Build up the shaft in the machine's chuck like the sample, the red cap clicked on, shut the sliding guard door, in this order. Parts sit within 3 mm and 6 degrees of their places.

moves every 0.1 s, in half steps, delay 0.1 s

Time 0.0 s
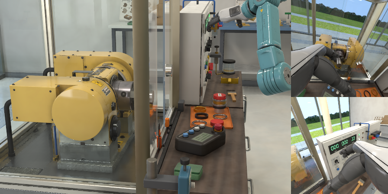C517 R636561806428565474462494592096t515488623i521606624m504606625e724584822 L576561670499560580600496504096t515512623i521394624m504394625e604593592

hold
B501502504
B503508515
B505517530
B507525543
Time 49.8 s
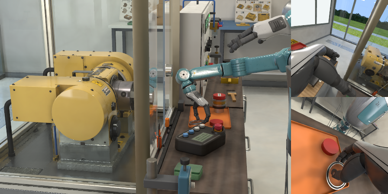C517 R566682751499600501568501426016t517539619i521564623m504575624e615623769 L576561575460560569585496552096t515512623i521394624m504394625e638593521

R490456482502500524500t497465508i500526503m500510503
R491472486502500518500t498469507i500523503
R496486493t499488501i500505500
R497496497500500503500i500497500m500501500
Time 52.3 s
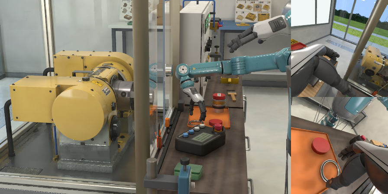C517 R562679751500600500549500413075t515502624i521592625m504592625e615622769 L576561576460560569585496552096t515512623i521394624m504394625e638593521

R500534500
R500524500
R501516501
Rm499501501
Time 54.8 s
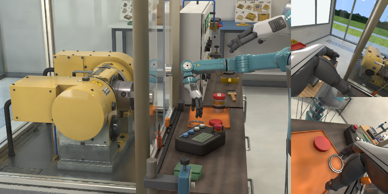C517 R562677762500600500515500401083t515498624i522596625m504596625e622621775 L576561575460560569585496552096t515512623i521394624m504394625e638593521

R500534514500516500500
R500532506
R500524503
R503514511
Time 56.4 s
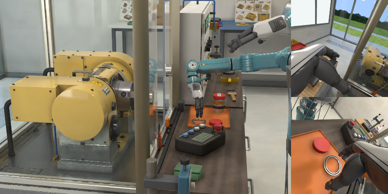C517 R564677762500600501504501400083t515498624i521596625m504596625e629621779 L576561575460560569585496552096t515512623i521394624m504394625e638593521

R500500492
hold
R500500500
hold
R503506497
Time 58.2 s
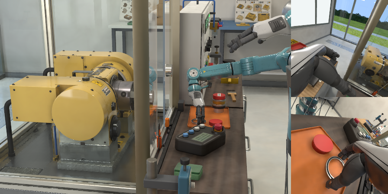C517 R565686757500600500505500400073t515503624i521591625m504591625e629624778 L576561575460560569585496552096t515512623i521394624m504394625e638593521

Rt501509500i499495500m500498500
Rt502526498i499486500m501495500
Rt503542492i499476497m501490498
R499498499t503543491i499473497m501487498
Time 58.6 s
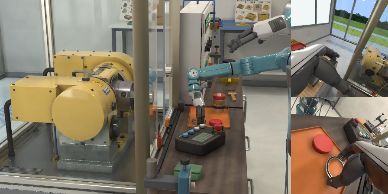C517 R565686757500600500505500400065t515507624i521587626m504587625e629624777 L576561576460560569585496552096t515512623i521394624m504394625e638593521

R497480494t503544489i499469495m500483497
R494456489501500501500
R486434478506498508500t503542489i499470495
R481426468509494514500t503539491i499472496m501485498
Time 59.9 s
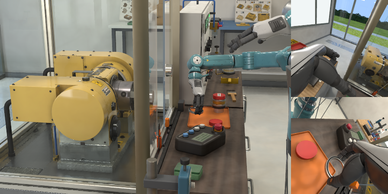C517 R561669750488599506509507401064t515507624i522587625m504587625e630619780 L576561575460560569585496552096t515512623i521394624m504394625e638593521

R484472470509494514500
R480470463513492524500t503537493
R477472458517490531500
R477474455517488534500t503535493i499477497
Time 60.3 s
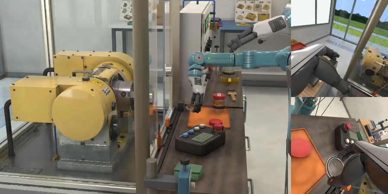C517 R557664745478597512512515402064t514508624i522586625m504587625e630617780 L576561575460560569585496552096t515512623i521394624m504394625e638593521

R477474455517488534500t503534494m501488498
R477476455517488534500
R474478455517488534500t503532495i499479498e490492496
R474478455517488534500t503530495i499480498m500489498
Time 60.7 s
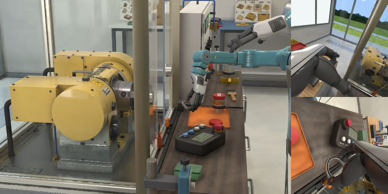C517 R551658736454586521514531406064t514508624i522586625m504587625e629616780 L576561576460560569585496552096t515512623i521394624m504394625e638593521

R473478456517488534500t503529496i499481498
R473480456519488532500m500490498
R470480456519488532500t502529496m500490499
R470480456517488534500t502528496i499482498
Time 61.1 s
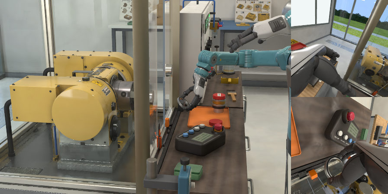C517 R545653727432569527513547412064t515507624i522586625m504587625e626616778 L576561576460560569585496552096t515512623i521394624m504394625e638592521

R468480458517488534500
R469482461517488534500
R467484462517488534500t502529496i499481498
R466484461519488532500
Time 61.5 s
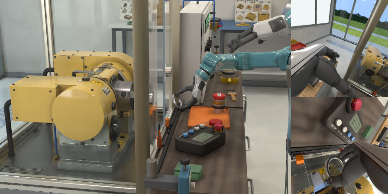C517 R537648718416546528507560421064t515508624i522587625m504587625e621618774 L576561575460560569585496552096t515512623i521394624m504394625e638592521

R464484462520488534500
R461486465519488535500
R459488468517488534500e480514478
R454488472517490531500e479512476
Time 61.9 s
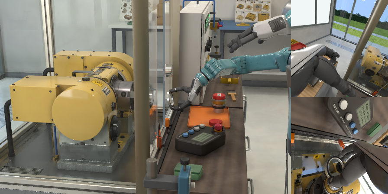C517 R529644710405520525497571430064t515508624i522587625m503587625e616622769 L576561575460560569585496552096t515512623i521394624m504394625e638592521

R452488478514492525500e479510476
R455494486509494514500
R466494495503496506500
R484498499
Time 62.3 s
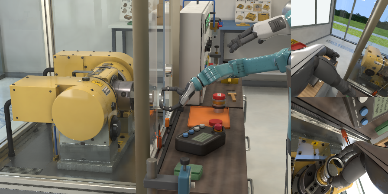C517 R519641705402501520488577437064t515508624i522587625m503587625e611624764 L576561575460560569585496552096t515512623i521394624m504394625e638593521

hold
hold
hold
R489498503500500503500
R477498506500498503500
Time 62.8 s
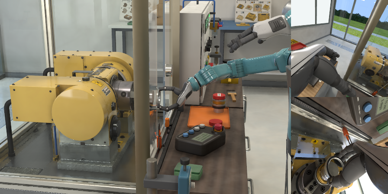C517 R517641705402500519488577437064t515508624i522587625m503587625e611624764 L576561576460560569585496552096t515512623i521394624m504394625e638592521

R477498506
R482498504
R483498503
R482500504
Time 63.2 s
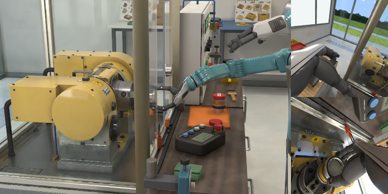C517 R512641706402499518488577437064t515508624i522587625m503587625e610624763 L576561576460560569585496552096t515512623i521394624m504394625e638593521

R479500504
R476498504t501529496i499480499
R479498504
R484500504
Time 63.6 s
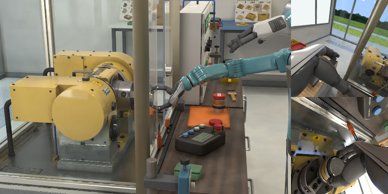C517 R508641707402499518488577437064t515508624i522587625m503587625e608623761 L576561576460560569585496552096t515512623i521394624m504394625e638593521

R493500501
R497500500t501531495i499479498m501489498
Rt501532495i499478498m501488498
hold
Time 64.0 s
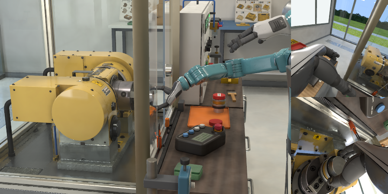C517 R506641707402499518488577437064t515508624i521587626m504587625e607623760 L576561576460560569585496552096t515512623i521394624m504394625e638592521

hold
Rt500517499i499489500m500494500
R500500500t500500499i500500501m500499500
Rt500499500i500501500m500501500
Rt500499500i500501500m500502500
Rt500499501i500502500m500502500
R503500500t500498500i500503500m500503500
R521500496t500491500i500509500m500508500e507496510
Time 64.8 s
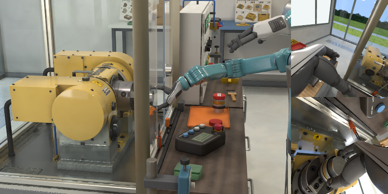C517 R506641707402499518488577437069t515505624i522590626m504589625e607623760 L576561575460560569585496552096t515512623i521394624m504394625e638593521

R544502493t500491500i500509500m500509500e516498518
R568502497500498492500i500506500m500505500
R581504503500498480500t500498500i500500499
R576506513500496469500i499497500
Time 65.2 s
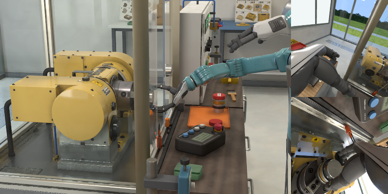C517 R515641706402501518490577437087t515496624i522599626m504598625e611623764 L576561575460560569585496552096t515512623i521394624m504394625e638592521

R567508521498496462500t500501500
R558508526497496460500
R555510529497496460500
R554510533497494460500
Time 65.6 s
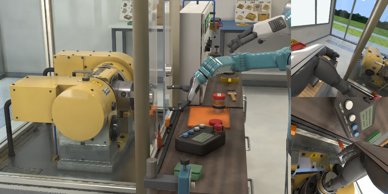C517 R530643710404525515510576436085t515497624i521596626m504597625e616617771 L576561575460560569585496552096t515512623i521394624m504394625e638592521

R553512535498494459500
R551512536500496460500e519476518
R551514536498496462500e517478517
R550516538497496460500
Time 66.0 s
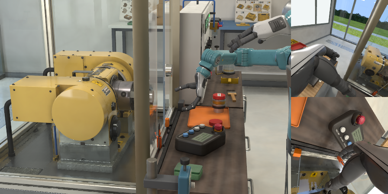C517 R541647717415551511533569436085t515497624i521596626m504597625e620612775 L576561575460560569585496552096t515512623i521394624m504394625e638592521

R547516538498496459500
R547514538498494459500
R547518538497494460500
R546520539497496460500
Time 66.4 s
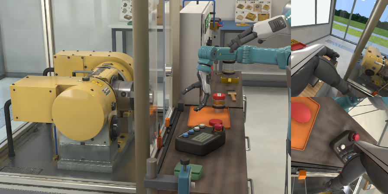C517 R553651725433573507553555436085t515497624i521596626m504597625e624610778 L576561576460560569585496552096t515512623i521394624m504394625e638593521

R544520541498496459500
R543522539498496459500
R543522539498496462500
R543524539498496462500
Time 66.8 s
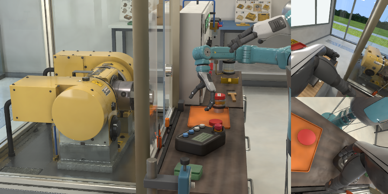C517 R563656733456590504569536437085t515497624i521596626m504597625e625610779 L576561575460560569585496552096t515512623i521394624m504394625e638593521

R543526539498496462500
R541528538500496460500
R540532539500496463500
R546540542500496469500
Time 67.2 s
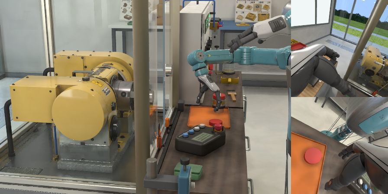C517 R574662741483599501578514439085t515497624i521596626m504597625e625612778 L576561575460560569585496552096t515512623i521394624m504394625e638593521

R550548543500496477500
R539548535500498489500
R521540521
R509522508
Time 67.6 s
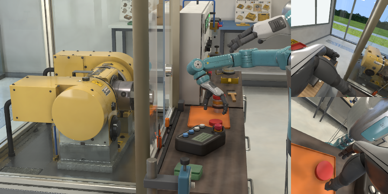C517 R583671749500600500581500441085t515497624i521596626m504597625e628615779 L576561576460560569585496552096t515512623i521394624m504394625e638593521

hold
hold
R500516500t500502500i500499500m501497500
R500534500t500505500i500497500m501495500
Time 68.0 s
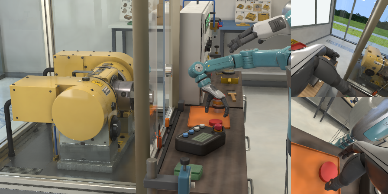C517 R585674750500600500581500441085t515497624i521596626m504597625e629616780 L576561575460560569585496552096t515512623i521394624m504394625e638593521

R500544500
R500542500i500497500m500497500
R500534500t500502500i501500500
R500524500t500508501i500496501m500497500
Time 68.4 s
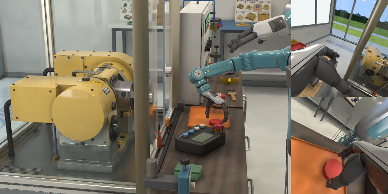C517 R585682750500600500581500441076t515502625i521593626m504592625e628619779 L576561575460560569585496552096t515512623i521394624m504394625e638593521

R500514500t500501500i500502500m500499500
Rt500505500i500498500m500498500
R500500500t500496499i500500499m500501500
hold
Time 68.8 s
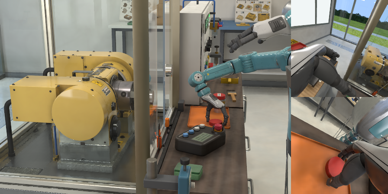C517 R585685750500600500581500441071t515505625i521593626m504591625e628620778 L576561576460560569585496552096t515512623i521394624m504394625e638593521

hold
R500500500500502500500t500506500i500497500m500494500
R500500500500504500500t500513500i500491500m500488500
R500500500500504500500t500513500i500489500m500488500
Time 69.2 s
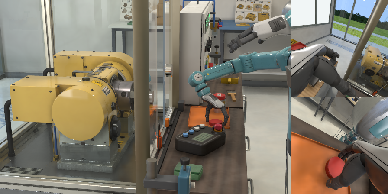C517 R585685750500600500580500441072t515503624i521591625m504590625e628620778 L576561576460560569585496552096t515512623i521394624m504394625e638593521

Rt500504500i500489500m500495500
Rt500507500i500498500m500498499
Rt501525496i500489499m500493498
Rt503541490i499480497m500488497
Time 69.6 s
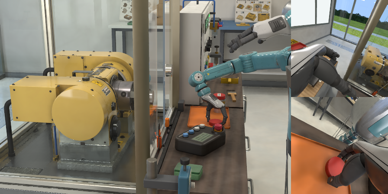C517 R584685750500600500579500439059t515509624i521583626m504583626e628620779 L576561575460560569585496552096t515512623i521394624m504394625e638593521

R500496500t504543488i499475496m500485497
R496478496t504543487i499472494m500481496
R491460492500500503500
R486446486502502513500t503540489i499473495m501482496
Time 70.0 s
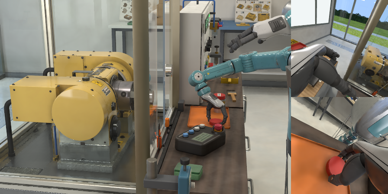C517 R584683750500600500579500439055t515513624i521583626m504584625e628619779 L576561576460560569585496552096t515512623i521394624m504394625e638593521

R483442480502504524500t503536491i499477496m501484497
R484454482500504523500t502532492i500480497m501486497
R486470486500502517500t502528494i500483498m501488498e507480507
R491486492t501525495i500485498m501489498
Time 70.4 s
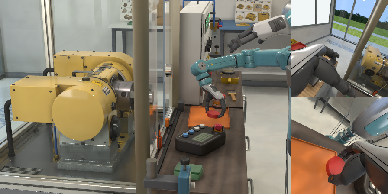C517 R581672747487599501577511438056t515512624i521583625m504583625e631615781 L576561575460560569585496552096t515512623i521394624m504394625e638593521

R497494497500500503500t501524496i499487498
R500500500t501523496m500490498
Rt501525496i499486498m500489498
Rt501527495i499485498
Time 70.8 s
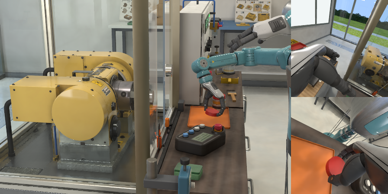C517 R579670746483598502577514438056t515512624i521583625m504583625e631613782 L576561575460560569585496552096t515512623i521394624m504394625e638593521

R494492494t502530494i499482498m501487498
R483480483t502531494
R467468471500500506500t502532494i499481498
R454462458500502517500
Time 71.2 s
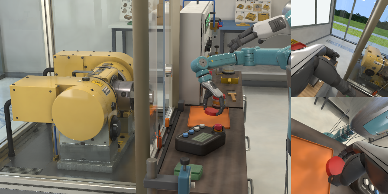C517 R578669744483599502577514438056t515512624i521583625m504583625e629613781 L576561576460560569585496552096t515512623i521394624m504394625e638593521

R451464452502504527500
R456468457503504534500
R459474459502504538500
R460476461503504540500
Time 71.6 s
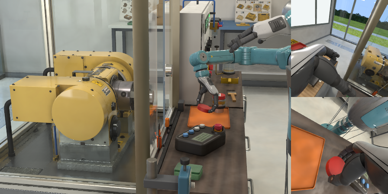C517 R567661735466594504572528436056t515512624i521583625m504583625e625612779 L576561575460560569585496552096t515512623i521394624m504394625e638593521

R461478462503506540500
R459476462502506541500
R459478462500504540500
R459480462502504538500
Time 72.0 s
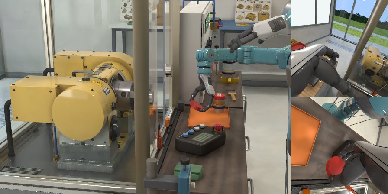C517 R558656727441580508558549435056t515512624i521583625m504583625e625611779 L576561575460560569585496552096t515512623i521394624m504394625e638593521

R457482464503504540500
R456480462503504540500
R454482464502504538500
R453482465503504540500
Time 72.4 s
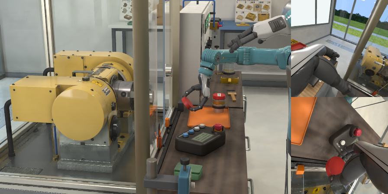C517 R548651719421560511540564435056t515512624i521583625m504583625e623612777 L576561576460560569585496552096t515512623i521394624m504394625e638593521

R453484465503504540500
R453484465503504540500
R452486467503504540500e479518479
R449486469503504540500e477520478
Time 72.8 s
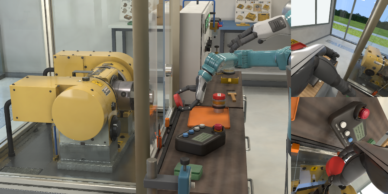C517 R537646712408535515518574435056t515512624i521583625m504583625e619616774 L576561575460560569585496552096t515512623i521394624m504394625e638593521

R446488472502504538500e477528472
R442490477502504538500e479532471
R445490482502504530500
R452494492503502517500
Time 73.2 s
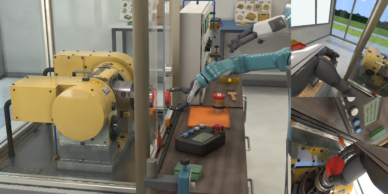C517 R525642706402508518494577436056t515512624i521583625m504583625e614621768 L576561576460560569585496552096t515512623i521394624m504394625e638592521

R465498499501502507500
R483500500
hold
hold
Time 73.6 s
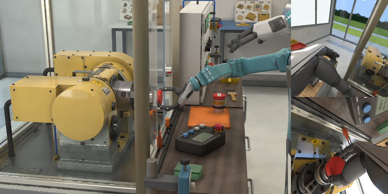C517 R518641705402500520487577437056t515512624i521583625m504583625e611623764 L576561575460560569585496552096t515512623i521394624m504394625e638593521

R487500504500498500500
R476498507500498503500
R475498506
R480500503
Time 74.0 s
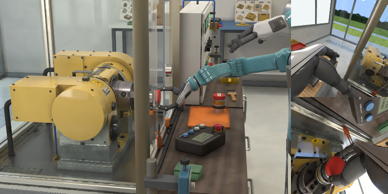C517 R515641706402499519487577437056t515512624i521583625m504583625e610623764 L576561576460560569585496552096t515512623i521394624m504394625e638593521

R482498504
R482498504
R483500503
R484500502
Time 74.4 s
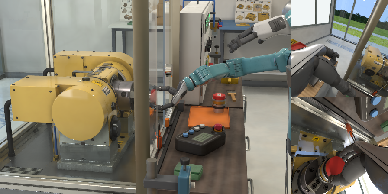C517 R511640706402499519487577437056t515512624i521583625m504583626e609623762 L576561575460560569585496552096t515512623i521394624m504394625e638593521

R484500504
R483498506
hold
R486498503
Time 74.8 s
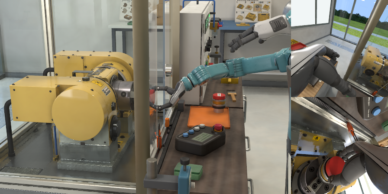C517 R509641707402499519487576437056t515512624i521583625m504583625e608623761 L576561575460560569585497552096t515512623i521394624m504394625e638593521

R492500503
R499500501e500492503
R503498500
R507498499
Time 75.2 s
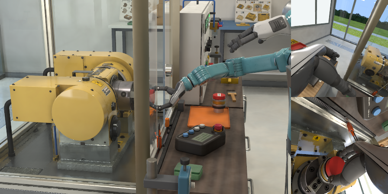C517 R509641707402499519487576437056t515512624i521583625m504583625e608622762 L576561575460560569585496552096t515512623i521394624m504394625e638593521

hold
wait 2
R501500499t500516498i500490499m500493499
R499500499t500499500i500499500m500499500
Ri500501500m500501500
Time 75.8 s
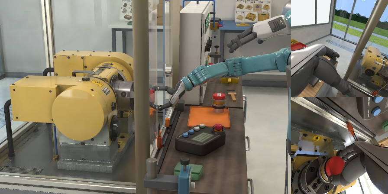C517 R510641707402499519487577437056t515512624i521583625m504584626e608622762 L575561575460560569585496552096t515512623i521394624m504394625e638592521

Rt500499500i500502500m500502500
Rt500499500i500502500m500502500
R503500500t500498500i500503500m500503500
R520500497t500490500i500508500m500508500
R540500494499500499500t500489500i500509500m500509500
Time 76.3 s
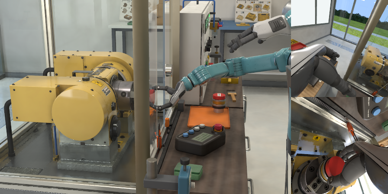C517 R510640707402499519487576437062t515509625i521587625m504586626e608622762 L576561576460560569585496552096t515512623i521394624m504394625e638592521

R559494499493502496500t500492500i500506500m500505500
R571484508486506492500t500498500i500501500
R565478516479508487500e533484538
R553474524473510485500
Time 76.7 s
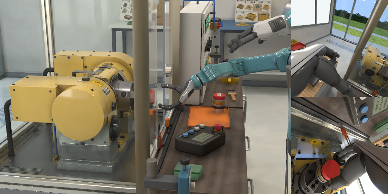C517 R521639707402503520488573433080t515499625i521594626m504594626e613623767 L576561575460560569585496552096t515512623i521394624m504394625e638592521

R544470532469510483500
R540468536469510483500
R534468539469510483500
R532468542469510483500
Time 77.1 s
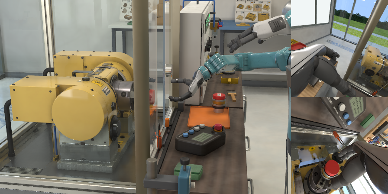C517 R532634713405519525491559420079t515500625i521594626m504594626e621618775 L576561576460560569585496552096t515512623i521394624m504394625e638593521

R530466544469510483500
R527466546469512483500
R523466548469510483500
R519466549469510483500
